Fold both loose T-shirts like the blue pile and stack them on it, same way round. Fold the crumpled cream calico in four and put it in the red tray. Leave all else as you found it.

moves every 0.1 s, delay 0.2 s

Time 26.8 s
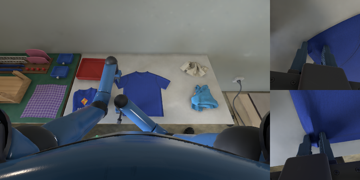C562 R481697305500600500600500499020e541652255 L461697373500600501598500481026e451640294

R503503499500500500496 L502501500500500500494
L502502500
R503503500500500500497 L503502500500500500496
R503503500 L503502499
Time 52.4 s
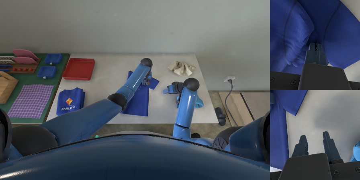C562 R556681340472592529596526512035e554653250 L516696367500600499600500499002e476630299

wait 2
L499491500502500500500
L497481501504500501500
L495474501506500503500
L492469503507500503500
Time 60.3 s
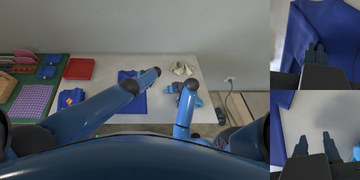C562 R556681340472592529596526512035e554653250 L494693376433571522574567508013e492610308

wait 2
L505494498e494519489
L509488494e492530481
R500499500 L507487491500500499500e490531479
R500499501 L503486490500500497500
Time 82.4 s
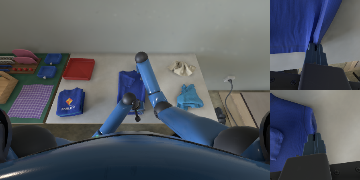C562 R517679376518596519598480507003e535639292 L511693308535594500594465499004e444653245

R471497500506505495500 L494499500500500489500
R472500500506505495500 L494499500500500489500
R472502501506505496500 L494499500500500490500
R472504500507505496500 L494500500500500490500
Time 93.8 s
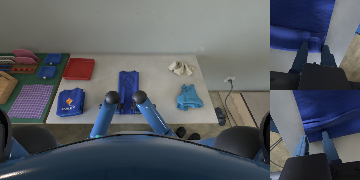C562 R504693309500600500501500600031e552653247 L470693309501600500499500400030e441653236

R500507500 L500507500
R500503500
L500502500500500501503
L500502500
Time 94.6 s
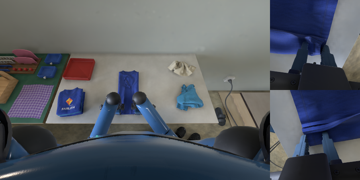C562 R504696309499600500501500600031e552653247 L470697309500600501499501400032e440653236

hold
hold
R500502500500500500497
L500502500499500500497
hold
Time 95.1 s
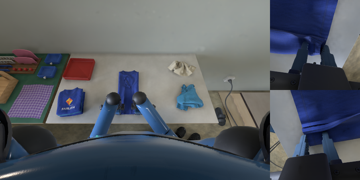C562 R504696309499600500501500600031e552653247 L470697309500600501499501400030e440653236

R501502500500500499497 L499502500499500500497
hold
hold
R500502500500500500497 L500502499500500500497
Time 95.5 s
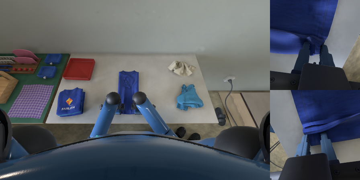C562 R504696309499600500501500600026e552653247 L470697309500600501499501400024e440653236

hold
R501502500500500500497 L500502499499500500497
L499502500499500500490
L499502500
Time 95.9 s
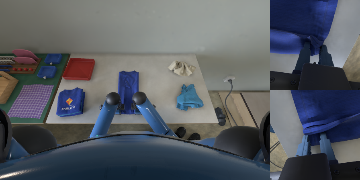C562 R504696309499600500501500600021e552653247 L470697309500600501499501400019e440653236

L500502499500500500509
R500502500500500499497 L500502499500500500504
hold
R501502500500500499497
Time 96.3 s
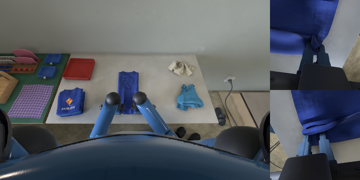C562 R504696309499600500501500600018e552653247 L470697309500600501499501400012e440653236

hold
hold
R500502500500500500497 L500502500499500500497
hold
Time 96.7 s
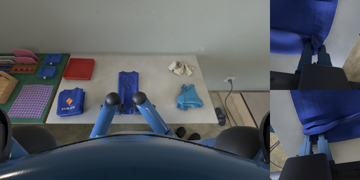C562 R504696309499600500501500600016e552653247 L470697309500600501499501400016e440653236

R501502500500500500497 L499502500499500500497
hold
L500502500500500500497
hold
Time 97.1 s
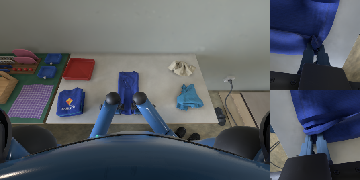C562 R504696309499600500501500600012e552653247 L470697309501600500499500400011e440653236

hold
R500502500499500499497 L500502500499500500497
R500502500499500499507
R501502499500500500497
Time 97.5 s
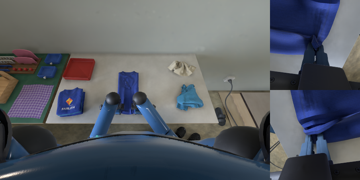C562 R504696309499600501501499600012e552653247 L470697309501600501499501400008e440653236

R501502499
hold
R500502500499500499507
R500502500499500499497
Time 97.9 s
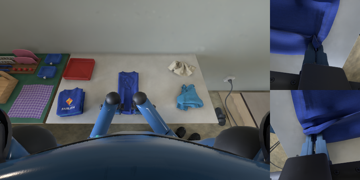C562 R504696309499600500501500600009e552653246 L470697309501600500499500400006e440653236

hold
hold
R501502500500500500497
hold
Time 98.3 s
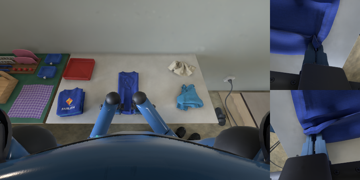C562 R504696309499600500501500600008e552653247 L470697309501600500499500400006e440653236

hold
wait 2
R501502500500501499507
hold
hold
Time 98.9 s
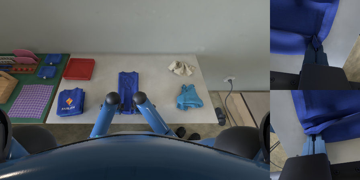C562 R504696309499600500501500600006e552653247 L470697309501600500499500400006e440653236

hold
R501500497502500499500 L499499497502500501500
R501497493503500499500 L499496493503500501500
R501496488505500499500 L500495489504500500500
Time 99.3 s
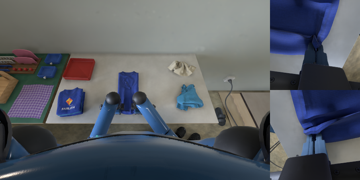C562 R504696309499600500501500600007e552653247 L470696309501600501499501400006e440653236

R500495485506500500500 L500495486506500500500
R500496483505500500500 L500496483506500501500
R500498483505500500500 L500497483505500500500
R500499483505500500500 L499498483505500500500
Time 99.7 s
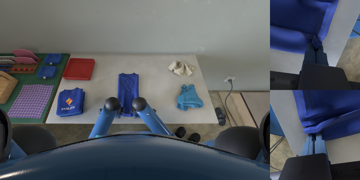C562 R504694303500600508501492600006e556653242 L470694304500600508499508400006e437651229

R500499483505500500500 L500499482505500500500
R500499485504500500500 L500500485504500500500
R500500489 L500500489
R500500495501500500500 L500500494501500499500
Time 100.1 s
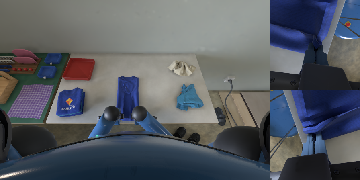C562 R504694296501599516501484599006e563652237 L470694296499599516499516401006e429648221

R500500499
hold
hold
hold
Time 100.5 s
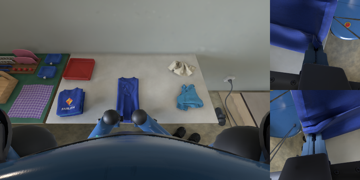C562 R504694294501599517501483599006e566652235 L470694294500598517499517402006e425647218

hold
hold
L501500500
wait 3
R500493501502500500500 L500493501502500501500
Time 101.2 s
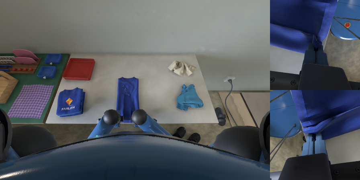C562 R504694294501599517501483599006e566652235 L470694294500599517499517401006e425647218

R500485503504500500500 L500485503504500500500
R500479507506500500500 L500478507506500500500
R499474511507500500500 L500474511507500500500
R499472514508500500500 L500473514508500500500
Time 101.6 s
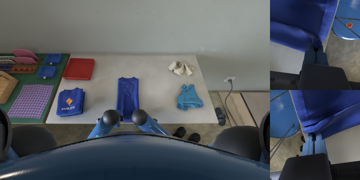C562 R504690295500598521501479598006e566652236 L470690295500598521499521402006e425647218

R500473517508500500500 L499473517508500500500
R500475520508500500500 L500475520508500500500
R499477522507500500500 L500477523507500500507
R499480524 L500480524
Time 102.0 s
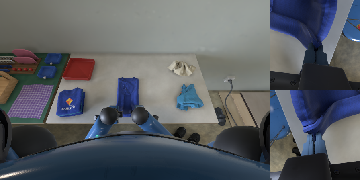C562 R504678302500595532501468595006e564652238 L470678302500595532499532405006e426647220

R500483525500500500500 L499482525500500500500
R499485526498500500500 L499485526498500500500
R499487527 L500488527498500501500
R499489528 L500490528498500501500
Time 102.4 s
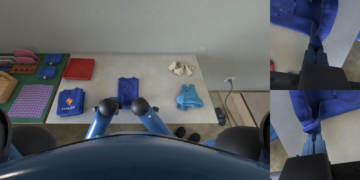C562 R504669312500593536501464593006e556653243 L470669312500593536499536407006e434651228

R499491528501500501500 L500491529498500500500
R499494528500500502500 L499493529
R500496528498500501500 L499495529
R500498529497500501500 L500498528499500499500
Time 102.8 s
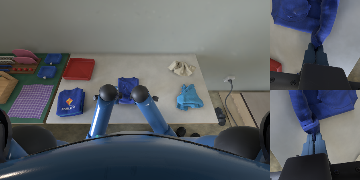C562 R503665325499594535501465594006e548653251 L470665325500595533499533406006e443653242

R499501528497500502500 L500501528499500498500
R499503528496499503500 L499503528499500498500
R499503527495499502500 L499503527498500498500
R499505526494500501500 L500505527496500499500
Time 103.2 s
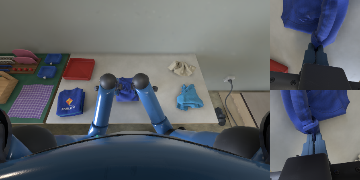C562 R503665337497595530502470595006e542651261 L469665337502595531499531405006e447653254

R499508526493500501500 L500508527495500499500
R500511526492499501500 L500511526494500499500
R500513524491499500500 L499512524493500500500
R499513522489500500500 L499513521492501500500
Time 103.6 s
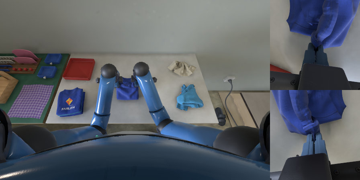C562 R503668349494598520501480598006e538648273 L469668350504597525500525403006e450651267

R499514520488500500500 L499514519491501500500
R499515517488499499500 L500515517490500500500
R500515515487499499500 L500515515490500500500
R500513511487500498500 L500513511492500500500
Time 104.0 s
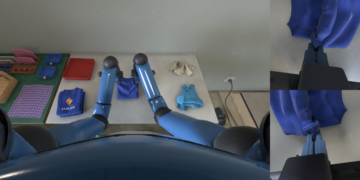C562 R503674359495600502501498600006e535642286 L469674359504599511499511401006e452647279

R500510507488500498500 L500510507494500500500
R500508505488500498500 L500509505494501500500
R500508505488500497500 L500508505494501500500
R499512506488500498500 L500512506491500500500
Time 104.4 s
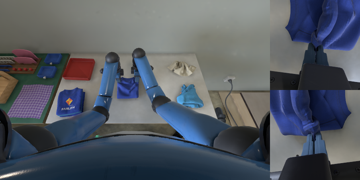C562 R503680363497598483500517598006e533634298 L469680363504600499499499400006e453643287

R499515507488500499500 L500515507487500501500
R500513506491500500500 L500513506486500502500
R501508503495500500500 L500508503486500502500
R501506500497500500500 L500505501485500502500
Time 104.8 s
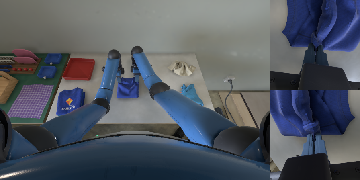C562 R502685366500594465501535594006e529622311 L469685366503598482498482402006e454638297

R500504499497500500500 L500503500485500502500
R500503500 L500502500490500502500
L499501500496500501500
hold
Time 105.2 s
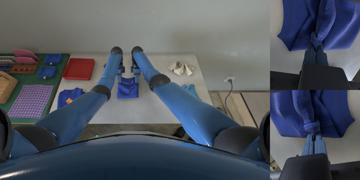C562 R503688367500592460501540592006e528614317 L469688367500592461499461408006e456627310

hold
hold
hold
R501499500 L499499500
